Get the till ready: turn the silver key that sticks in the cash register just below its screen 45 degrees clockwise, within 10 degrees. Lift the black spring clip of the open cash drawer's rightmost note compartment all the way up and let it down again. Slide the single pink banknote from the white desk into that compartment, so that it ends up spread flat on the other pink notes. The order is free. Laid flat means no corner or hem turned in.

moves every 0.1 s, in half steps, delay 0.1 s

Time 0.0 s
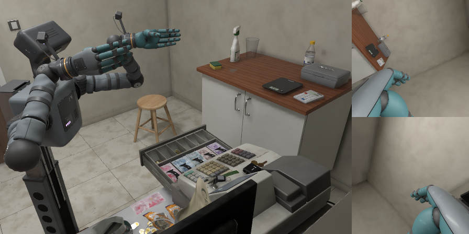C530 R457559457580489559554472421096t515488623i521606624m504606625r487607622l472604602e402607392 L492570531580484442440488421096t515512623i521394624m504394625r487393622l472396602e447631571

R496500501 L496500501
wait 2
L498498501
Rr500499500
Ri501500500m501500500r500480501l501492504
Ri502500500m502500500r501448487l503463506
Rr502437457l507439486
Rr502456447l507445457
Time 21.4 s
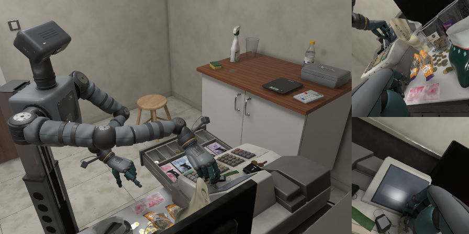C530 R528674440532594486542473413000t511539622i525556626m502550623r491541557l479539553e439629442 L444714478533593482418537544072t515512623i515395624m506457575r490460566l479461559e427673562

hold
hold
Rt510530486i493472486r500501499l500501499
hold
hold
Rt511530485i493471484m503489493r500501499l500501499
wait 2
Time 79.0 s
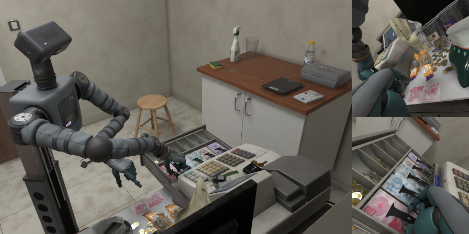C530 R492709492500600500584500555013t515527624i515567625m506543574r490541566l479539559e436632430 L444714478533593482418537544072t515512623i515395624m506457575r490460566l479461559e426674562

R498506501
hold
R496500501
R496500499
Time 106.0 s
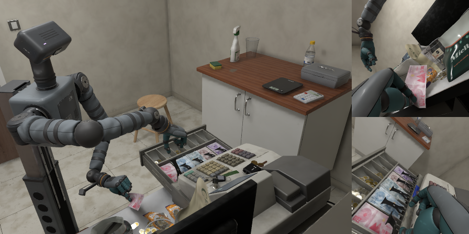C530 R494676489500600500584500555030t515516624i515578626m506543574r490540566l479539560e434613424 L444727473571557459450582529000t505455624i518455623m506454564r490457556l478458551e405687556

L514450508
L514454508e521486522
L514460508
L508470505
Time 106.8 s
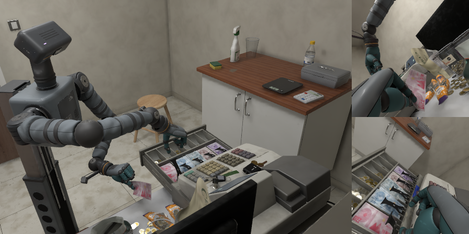C530 R494676489500600500584500555030t515516624i515578626m506543574r490540566l479539560e434613424 L448713475571558459450582529000t505455624i518455623m506454564r490457556l478458551e410683564

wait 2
L501492508500500506500
L504486516499502515500
L506478523499504526500
L511472530499504532500
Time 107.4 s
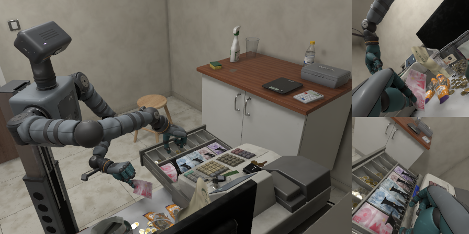C530 R494676489500600500584500555030t515516624i515578626m506543574r490540566l479539560e434613424 L448712477567561459446579529000t505455624i518455623m506454564r490457556l478458551e410681567

L512468532499504532500
L510468533499504532500
L510468533500506534500
L511470530500506534500
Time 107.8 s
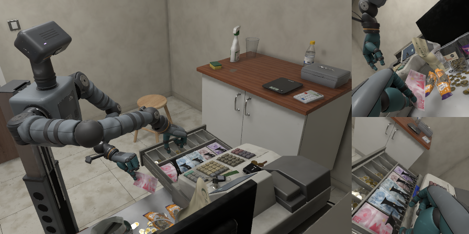C530 R494676490500600500584500555030t515516624i515578626m506543574r490540566l479539560e434613424 L451706483549576457429564531000t506456624i518455623m506454564r490457556l478458551e414674578

L511470530500504534500e532444540
L511472530500504534500
L510472533500504534500
L510472533500504534500
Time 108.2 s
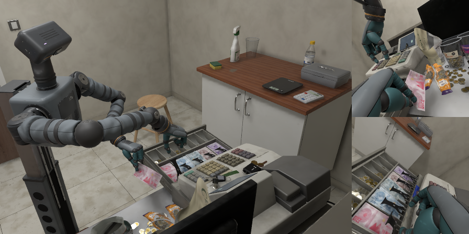C530 R494676490500600500584500555030t515516624i515578626m506543574r490540566l479539560e434613424 L453700490526586456417543534000t506456624i518456623m506454564r490457556l478458551e420662587

L509472531500506536500
L511472530500506536500
L511472530500504536500
L509474531500504536500
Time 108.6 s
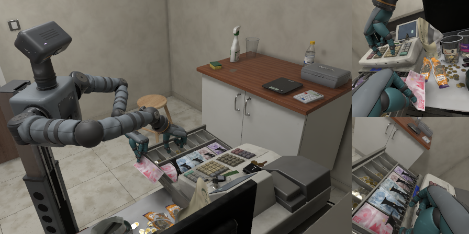C530 R494676490500600500584500555030t515516624i515578626m506543574r490540566l479539560e434613424 L455694497501590456410520538000t506456624i518456623m506454564r490457556l478458551e423647594

L509474531500504534500
L512474532500504534500
L519478534500504536500
L529480534498502535500
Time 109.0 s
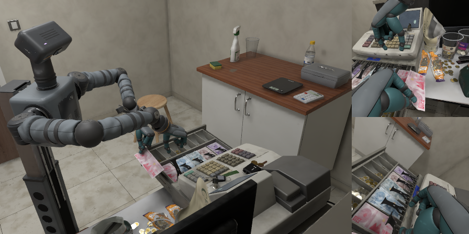C530 R494676490500600500584500555030t515516624i515578626m506543574r490540566l479539560e434613424 L457688504477587457409497541000t506456624i518456623m506454564r490457556l478458551e423635598

L544484539496496531500
L556488541495492527500
L554492538496492523500e519492489
L548494531496492518500e522496485
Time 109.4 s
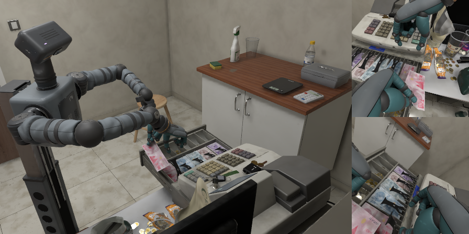C530 R494676490500600500584500555030t515516624i515578626m506543574r490540566l479539560e434613424 L467684513459579454411476539000t506456624i518456623m506454564r490457556l478458551e424632598

L537496525498494513500
L523498515499496509500
L511498507499498504500
hold
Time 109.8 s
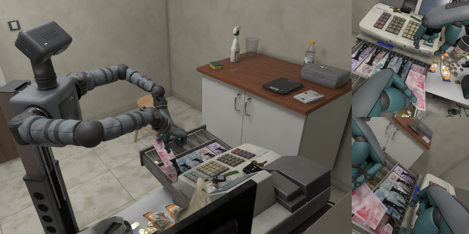C530 R494676490500600500584500555030t515516624i515578626m506543574r490540566l479539560e433613424 L475684518453573451412467536000t506456624i518456623m506454564r490457556l478458551e427631596

L497500499
hold
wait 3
L498506494
L501516491500498500500
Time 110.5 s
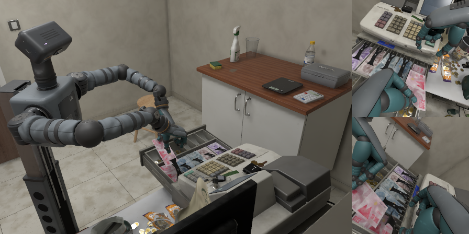C530 R494676490500600500584500555030t515516624i515578626m506543574r490540566l479539560e433613424 L476684519452572451413466535000t506456624i518456623m506454564r490457556l478458551e428631596

L503526486
L503532486499498503500
L505534483
L505534483498498501500
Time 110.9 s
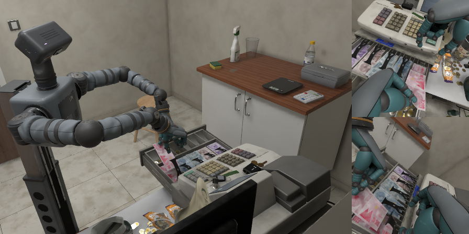C530 R494676490500600500584500555030t515516624i515578626m506543574r490540566l479539560e434613424 L477688517452572450413466535000t506456624i518456623m506454564r490457556l478458551e429634594

L503530486498498501500
L502524489
L503516490500498500500
L500510494
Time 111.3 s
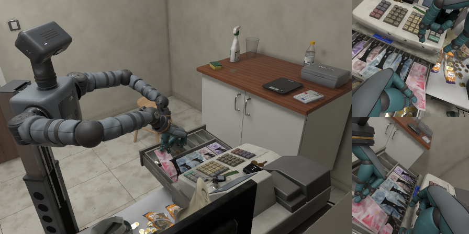C530 R494676490500600500584500555030t515516624i515578626m506543574r490540566l479539560e434613424 L479696514451570448413465534000t506456624i518456623m506454564r490457556l478458551e432637591

L499504496
L497500497
hold
hold
hold
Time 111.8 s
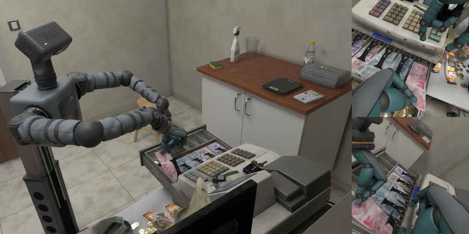C530 R494676490500600500584500555030t515516624i515578626m506543574r490540566l479539560e434613424 L479697513452571448413465534000t506456624i518456623m506454564r490457556l478458551e432638590

hold
hold
L497498497
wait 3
L499502496
L500506494
L501512491
L503516490501500502500
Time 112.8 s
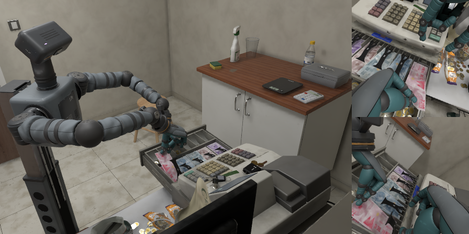C530 R494676490500600500584500555030t515516624i515578626m506543574r490540566l479539560e434613424 L479698512452570448413465534000t506456624i518456623m506454564r490457556l478458551e433638590

L503516490
L503516490
L503516490502500499500
L502516489
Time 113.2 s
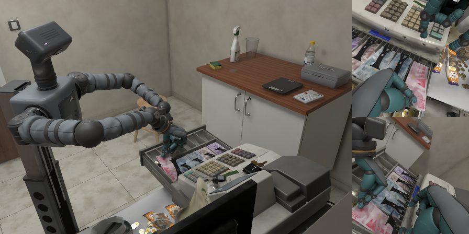C530 R494676490500600500584500555030t515516624i515578626m506543574r490540566l479539560e434613424 L480701511451570448413464534000t506456624i518456623m506454564r490457556l478458551e434640587

L505516490
L503516490
L503514490
L503516490
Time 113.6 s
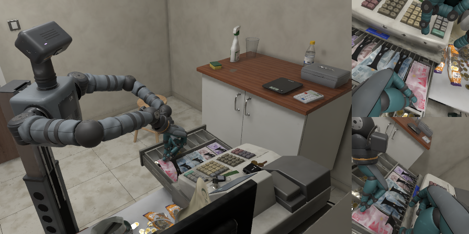C530 R494676490500600500584500555030t515516624i515578626m506543574r490540566l479539560e433613424 L482705509451570449413464534000t506456624i518456623m506454564r490457556l478458551e436642584

L503514490
L502510493
L500506494
L499504496
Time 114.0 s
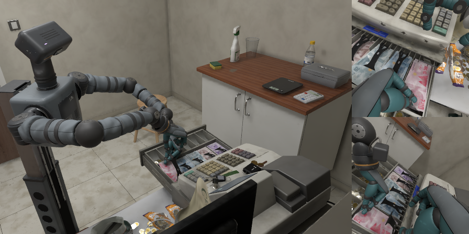C530 R494676490500600500584500555030t515516624i515578626m506543574r490540566l479539560e434613424 L483709507451570449413464534000t506456624i518456623m506454564r490457556l478458551e437644582

L499502496503500501500
Lt510485496i501508496
L497500499500500500500t510484496i501509496
Lt510488497i501506497
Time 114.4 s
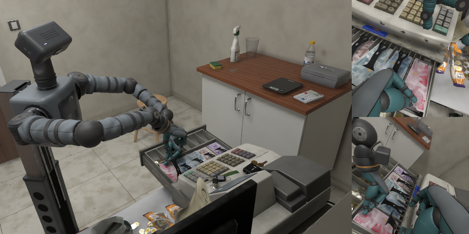C530 R494676490500600500584500555030t515516624i515578626m506543574r490540566l479539560e434613424 L483709507451571450413463533000t506456624i518456623m506454564r490457556l478458551e438644581

Lt510487496i501506497
Lt508485496i498506497
Lt509490498i499503499
Lt509489497i500505498
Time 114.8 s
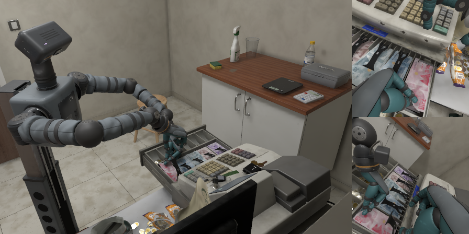C530 R494676490500600500584500555030t515516624i515578626m506543574r490540566l479539560e434613424 L483709507451571449413464533000t506455624i519457623m506455564r490457556l478458551e437644581

Lt510488497
Li501506497
Lt510486497i501508497
Lt511485496i502509496
Lt511484496
hold
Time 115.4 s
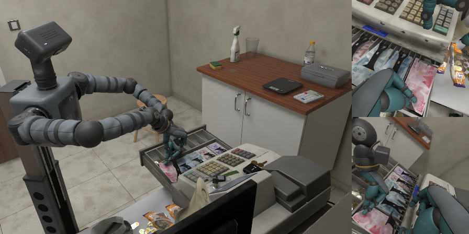C530 R494676490500600500584500555030t515516624i515578626m506543574r490540566l479539560e434613424 L483709507451571449413463533000t505455624i518456623m506454564r490457556l478458551e437644581

hold
Lt511484495
hold
hold
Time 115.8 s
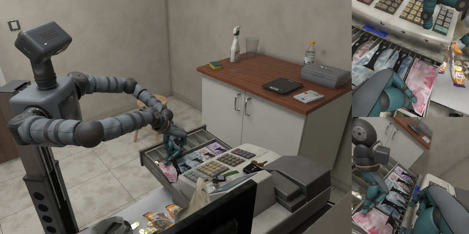C530 R494676490500600500584500555030t515516624i515578626m506543574r490540566l479539560e434613424 L483709507451571449413464533000t505455624i518457623m506453564r490457556l478458551e437644581

hold
hold
hold
hold
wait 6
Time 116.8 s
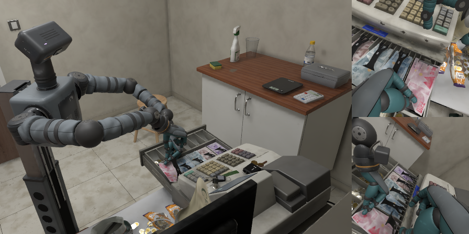C530 R494676490500600500584500555030t515516624i515578626m506543574r490540566l479539560e434613424 L483709507451571449413463533000t506455624i518457623m506455563r490457556l478458551e437644581

hold
hold
hold
hold
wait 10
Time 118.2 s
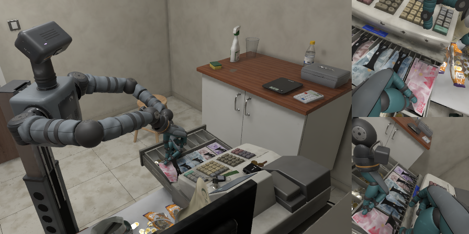C530 R494676490500600500584500555030t515516624i515578626m506543574r490540566l479539560e434613424 L483709507451571449413463533000t506455624i518457623m506455563r490457556l478458551e437644581

hold
hold
hold
hold
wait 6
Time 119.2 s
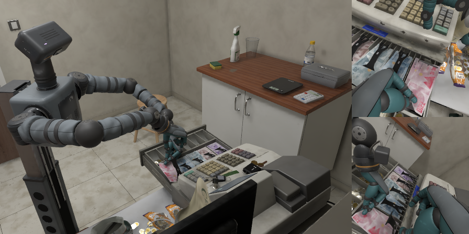C530 R494676490500600500584500555030t515516624i515578626m506543574r490540566l479539560e434613424 L483709507451571449413463533000t506455624i518457623m506455563r490457556l478458551e437644581

hold
hold
hold
hold
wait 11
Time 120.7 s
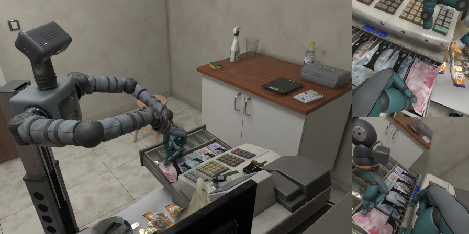C530 R494676490500600500584500555030t515516624i515578626m506543574r490540566l479539560e434613424 L483709507451571449413463533000t506455624i518457623m506455563r490457556l478458551e437644581

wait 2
L496496499500496500500
L494492502500494500500
L493486505500492500500t510488498i501505498
L494484507500488500500t510491498i500502499e496484512
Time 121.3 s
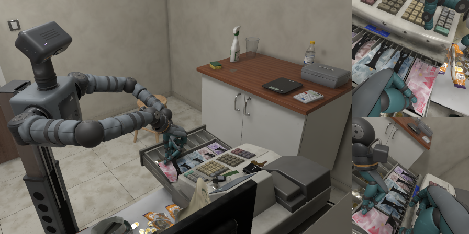C530 R494676490500600500584500555030t515516624i515578626m506543574r490540566l479539560e434613424 L483708507452571448412463530000t506455624i518457623m506455563r490457556l478458551e437644583

L493482509500488500500m500501501r500500501l501501501e496482512
L492482507500488500500
L493484505500490500500
L493488505500492500500t510490498i501503499l500500501
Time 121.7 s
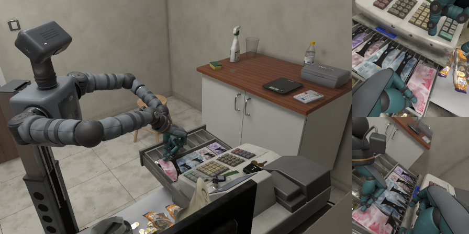C530 R494676490500600500584500555030t515516624i515578626m506543574r490540566l479539560e434613424 L482705509457571444410463522000t506455624i518457623m506455564r490457557l479459552e435640586

L494490502500494500500
L496494499500496500500
Lt510489498i500503499
L497498499l500500499
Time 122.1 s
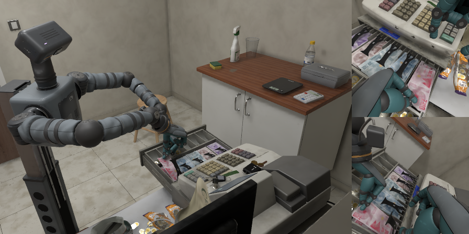C530 R494676490500600500584500555030t515516624i515578626m506543574r490540566l479539560e434613424 L482703510460571442409463519000t506455624i519458623m506455564r490457557l478459552e434639588

Li500504498m501500500
Lt510488497r500500499
Lm501501499
L497500499i501505498m500501499
L497502499501496496500t510488497
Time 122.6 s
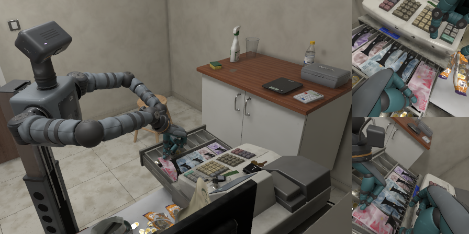C530 R494676490500600500584500555030t515516624i515578626m506543574r490540566l479539560e434613424 L482703510460571442409463519000t506455624i518457623m507454564r490457557l478459551e434638588

L499504496502492493500t510487497l500499499
L499506492i501506498
L502510489501498496500
L504512488i500506497
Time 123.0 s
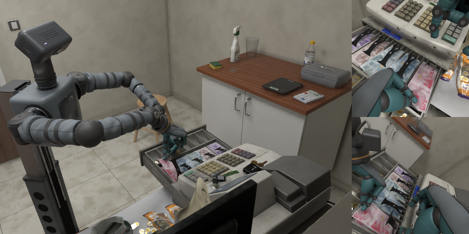C530 R494676490500600500584500555030t515516624i515578626m506543574r490540566l479539560e434613424 L482705509464572441407466515000t507455624i520458623m506454564r490457556l478458551e434638588

L503510490t509486496
L501506491499502498500
L501506491
L500504494501500497500i501507497
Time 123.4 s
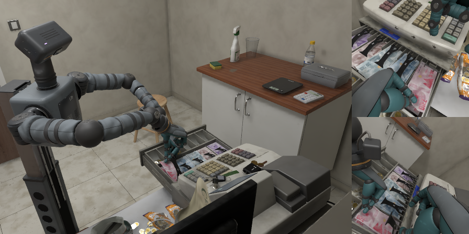C530 R494676490500600500584500555030t515516624i515578626m506543574r490540566l479539560e434613424 L483707507465573441407468516000t505455624i518457623m506454563r490457556l478458551e435640587

L499502496t510486496
L499500496i501508496
Lt511485496
Lt510485496i501508496
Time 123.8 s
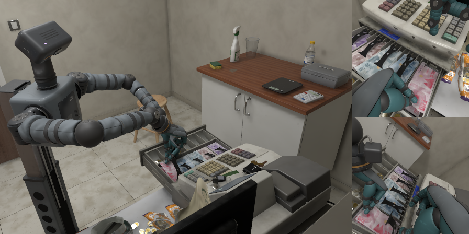C530 R494676490500600500584500555030t515516624i515578626m506543574r490540566l479539560e434613424 L484708507466573441406469516000t507454624i520459622m506454563r490457556l478458551e435641586

Li498504498
Li498505498
Li501508496
hold
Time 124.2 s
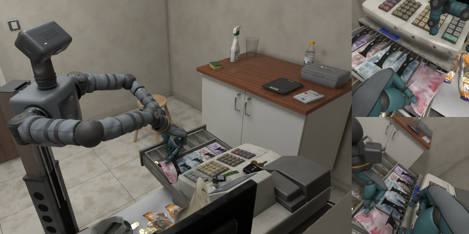C530 R494676490500600500584500555030t515516624i515578626m506543574r490540566l479539560e434613424 L484708507465573441406469516000t505453623i518457623m506453563r490457556l478458551e435641586

hold
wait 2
L496498499500498500500
L496496499500494500500
L496496499502488499500
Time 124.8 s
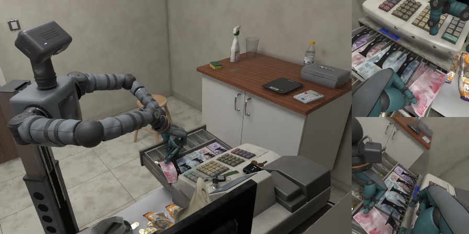C530 R494676490500600500584500555030t515516624i515578626m506543574r490540566l479539560e434613424 L484708507466573441406469515000t505454624i518459622m506453563r490457556l478458551e435641586

L496496501504486499500
L494496502501486497500
L494494500501486497500e501494502
L496494499502488499500
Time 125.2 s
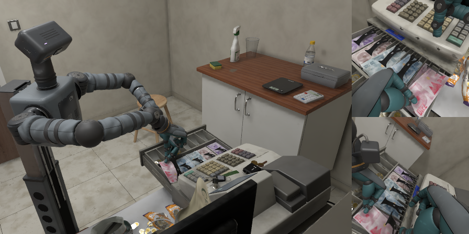C530 R494676490500600500584500555030t515516624i515578626m506543574r490540566l479539560e434613424 L484707507472574439405469506000t505454624i518459622m506453563r490457556l478458551e434640587

L497496499502490499500
L496498499502492499500
L496498499502494499500
hold
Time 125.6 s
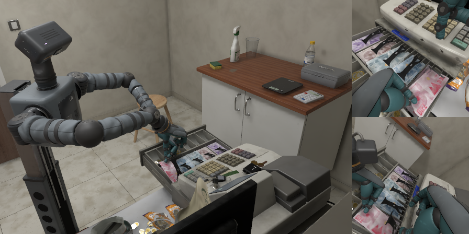C530 R494676490500600500584500555030t515516624i515578626m506543574r490540566l479539560e434613424 L484706508478575438405470498000t505454624i518459622m506453563r490457556l478458551e434639588

hold
L497500499501498502500
L497500499501494504500
L499500496502492506500
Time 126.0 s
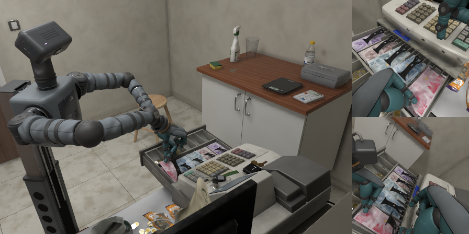C530 R494676490500600500584500555030t515516624i515578626m506543574r490540566l479539560e434613424 L484706508478575438405470496000t506454624i519459622m506453563r490457556l478458551e433639588

L497500497505490507500
L497500499505490507500
L497500497504492505500
L497500497501494504500
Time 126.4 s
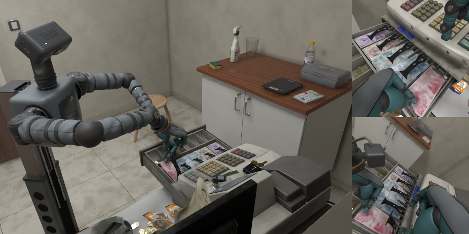C530 R494676490500600500584500555030t515516624i515578626m506543574r490540566l479539560e434613424 L484707508479576438407465489000t506454624i519459622m506453563r490457556l478458551e434640587

L497500497501496502500
L497500499
hold
hold
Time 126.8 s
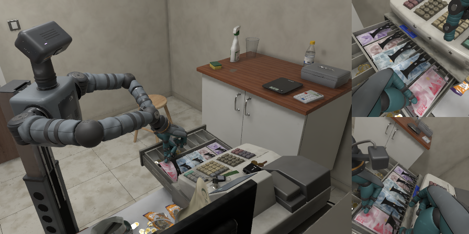C530 R494676490500600500584500555030t515516624i515578626m506543574r490540566l479539560e434613424 L484707507480576439408464486000t506454624i519459622m506453563r490457556l478458551e435640587

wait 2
Li501506497
Lt510496499i499497501m500502502r500501502l500501501
Lt509511501i498482503m500504506r500501504l501501504
Lt507519501i496474504m500502506r500502508l501503508
Lt509518501i497473504m500501509l501502505
